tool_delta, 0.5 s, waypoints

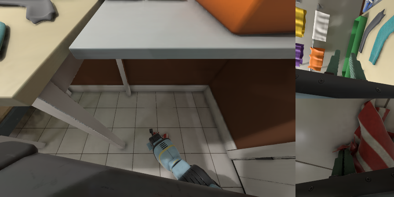R 48 865 112, -1 100 0, 86 1 51, 2. L -432 -79 78, 18 6 98, 0 100 -6, 23. Base. Head 9 57. Camera 878, 0 84 54, 100 0 0

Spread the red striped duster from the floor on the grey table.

R498501491499500500498 L500500500500500500500 B500500500 E498496
